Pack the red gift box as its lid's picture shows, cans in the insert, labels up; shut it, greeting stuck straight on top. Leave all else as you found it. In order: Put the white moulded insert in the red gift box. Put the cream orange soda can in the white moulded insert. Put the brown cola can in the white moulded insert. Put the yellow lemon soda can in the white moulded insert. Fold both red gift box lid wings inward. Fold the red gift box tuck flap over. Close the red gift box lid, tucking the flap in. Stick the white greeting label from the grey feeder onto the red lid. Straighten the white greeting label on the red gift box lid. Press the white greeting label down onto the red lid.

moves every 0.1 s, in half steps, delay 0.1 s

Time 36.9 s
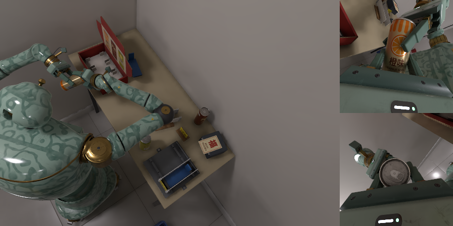C564 R421754409424551540551585488057e527728355 L420756403579534448481433428057e315759400

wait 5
L500498497
hold
hold
R500500500500500500540
R500500500500500500540
R498498499500500500528
hold
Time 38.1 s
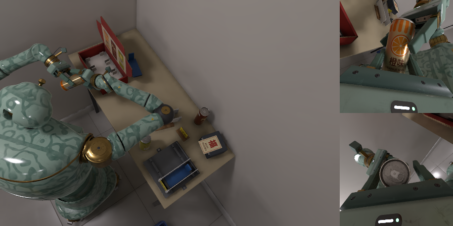C564 R421754409424551540551585488097e527728355 L420756403579534448481433428057e315759400

R502498497
R515492491e512488484
R528480484 L499498502
R547470473 L500500510505498504500
R566464466 L501506521507494508500
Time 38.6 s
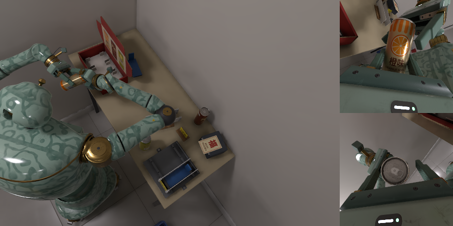C564 R426751407424551540551585488100e532725348 L420756403579534448481434428057e315759400

R585480468499502494500 L501512537510490513500
R598498473499504489500 L502516552513486518500
R601510476499506489500 L501518560515484522500
R604514475499506489500 L500520564518484522500
R606516477498506486500 L500520567518484522500
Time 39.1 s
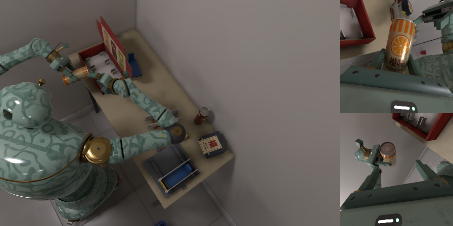C564 R450749400429556543556582486100e541725324 L420761416577552462500441419057e316751405

R607516478498506486500 L499520568517482524500
R604516478498506486500 L498518567520482523500
R606516477498506486500 L499518568520482523500
R606516477498508486500 L499518566518484522500
R606516477498508486500 L498518567518484522500
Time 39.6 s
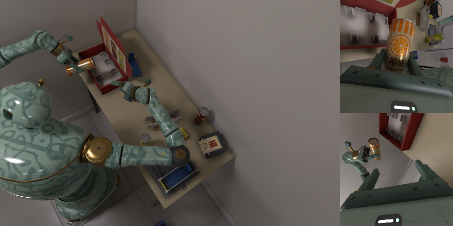C564 R479753394439565547565574482100e543725302 L420767435567573484525458413057e322743409

R607516478498508483500 L496518569518482525500
R607516478499510482500 L496516569518482525500
R608518476499512479500 L496516569520482523500
R607518475497512478500 L496516566518484522500
R606516477497512478500 L496516566518484522500
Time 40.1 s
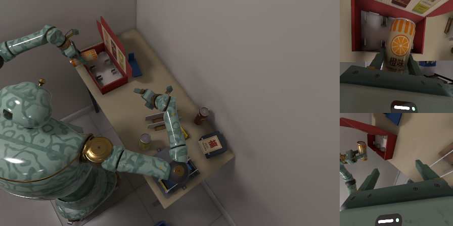C564 R508758388455574551574562475100e540724288 L419772454549587507546481413057e331736413

R607514478497512475500e494504472 L499518566518484522500
R610516478497514472500e495504478 L511526560515486517500
R610516478498516470500e493502477 L524532550511492512500
R608514476499516469500e493500479 L527530534505496507500
R608514476498518468500 L523524519
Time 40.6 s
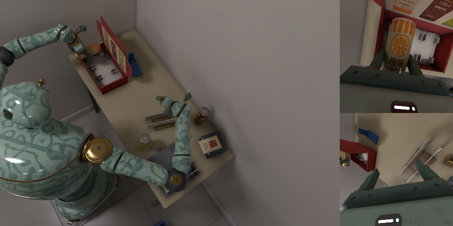C564 R538762382481582554583542464100e538724281 L422780470533592523558500418057e346734415

R607512478498518468500 L514510508
R610512475499518466500
R608512474499518469500 L500498497
R607510475499518469500
R601510479499516469500
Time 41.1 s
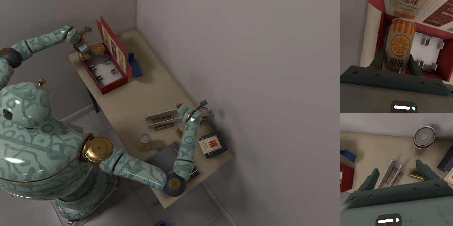C564 R567766376514584553585517450100e537723279 L425782472533592523558500419057e349735415

R590508480500514472500
R568506485499512479500e502504504
R546504491500508484500e502506504
R524500496e502504504
R507498498500502497500
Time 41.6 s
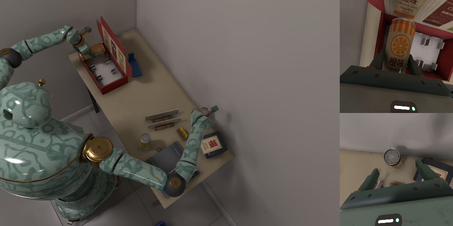C564 R586768372536579550581500442100e537723279 L425782472533592523558500418057e349735415

hold
hold
hold
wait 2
L500494497
hold
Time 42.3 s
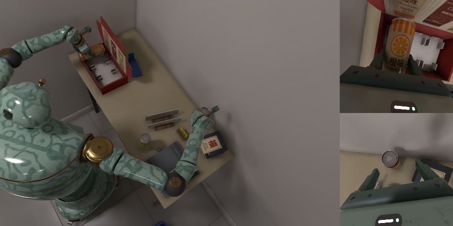C564 R587768372536579550581500441100e537723279 L425782472533592523558500418057e349735415

hold
hold
R490510513 L510502510499500504500
R486524527501498498500 L521510519497500508500
R499540537 L523530516495500509500
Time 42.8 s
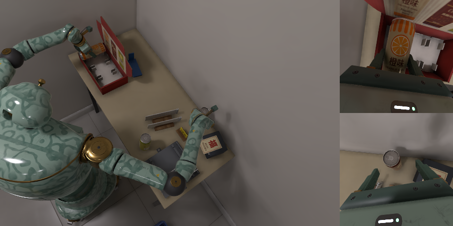C564 R585771375536579550581499442100e538724281 L427783474530593521558500418057e355734415

R513550538 L515546510495500509500
R520556536 L506558505495500509500
R521552535 L500558500495500506500
R519544528 L497550498496500505500
R515534520 L497538498
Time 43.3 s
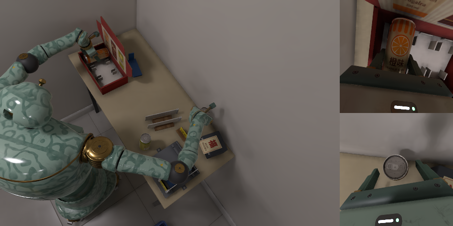C564 R590785385536579550581500442100e542726293 L429799476523596516558500418057e368739412

R508516509 L502516501
L504502501
L506496502
L506496502
L503500502502500497500
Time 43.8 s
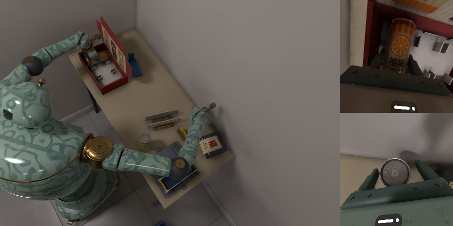C564 R591787386536579550581500442100e542727295 L430801476523596517558500418057e373740410

L500502500506500492500
R498498499 L497504500507500491500
L497504500509500489500
L500504497507500488500
L498502496506500489500
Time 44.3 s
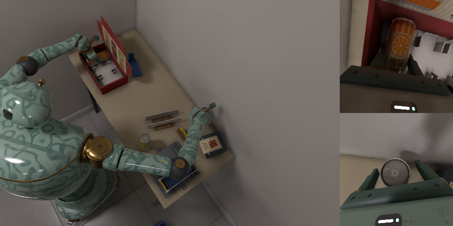C564 R591787387536578550581500442100e542727295 L430803477531592523558501418057e362744412

hold
L498498499
hold
hold
R500498500500500500460 L498496499500500500510
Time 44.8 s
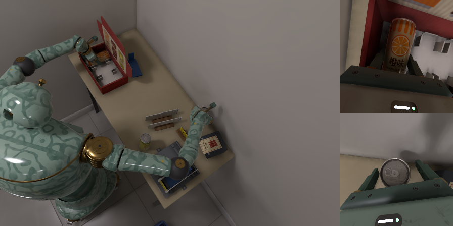C564 R591787386536579550581500442100e542727295 L430803476533591524558500418057e360745412

R500498500500500500460 L498496499500500500509
R498498499500500500460
R498500499500500500460
R498500499500500500490
R498500499500500500490
R498500499500500500490
